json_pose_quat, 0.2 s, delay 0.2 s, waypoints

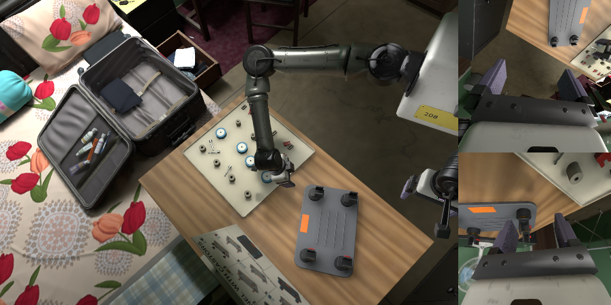R 331 -399 118, -19 37 -91, -88 -47 0, 66. L 368 -18 465, 0 0 -100, 0 -100 0, 94. Base. Camera 753 -222 1299, -31 -33 -89, -48 87 -15
{"right": {"position": [0.331, -0.399, 0.118], "rotation": [0.112, -0.836, 0.504, 0.183], "gripper": 0.066}, "left": {"position": [0.368, -0.018, 0.465], "rotation": [0.000, 1.000, 0.000, 0.000], "gripper": 0.094}, "base": [0.000, 0.000, 0.000]}

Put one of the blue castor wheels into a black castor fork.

{"right": {"position": [0.336, -0.485, 0.080], "rotation": [0.111, -0.861, 0.450, 0.211]}}
